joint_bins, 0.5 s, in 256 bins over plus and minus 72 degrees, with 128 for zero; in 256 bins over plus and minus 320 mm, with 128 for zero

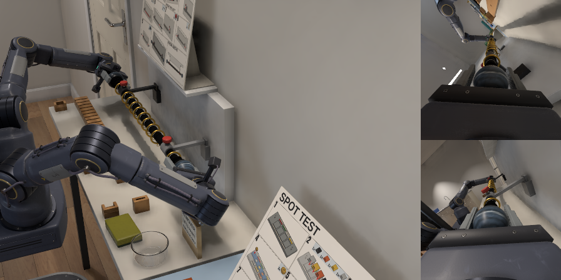R joints 47 45 17 73 45 106 81, 465 -309 147, -1 100 1, 90 1 -44, 59. L joints 69 55 57 73 22 95 -75, 459 319 148, 1 -100 0, 83 1 -55, 70. Torso joints 405. Base. Camera 31 -1609 954, 33 82 -47, 92 -38 -2

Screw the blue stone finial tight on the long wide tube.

118 127 110 128 136 134 218 163 118 119 103 128 144 134 221 163 129 128 128 128
